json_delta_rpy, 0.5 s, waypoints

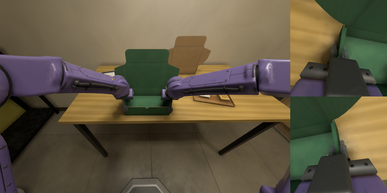R 565 -142 28, 54 -1 -84, -2 -100 -1, 13. L 572 103 25, 51 -1 -86, -2 -100 0, 14. Base. Head -1 43. Camera 130 -2 456, 73 -1 -68, -2 -100 0

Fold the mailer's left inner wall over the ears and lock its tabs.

{"right": {"position": {"x": 3.3, "y": -1.1, "z": -1.4}, "rotation": {"roll": 0.2, "pitch": -0.7, "yaw": -0.1}, "grip": 0.05}, "left": {"position": {"x": 0.7, "y": -1.0, "z": 2.1}, "rotation": {"roll": 0.2, "pitch": -2.5, "yaw": -0.1}, "grip": 0.14}}
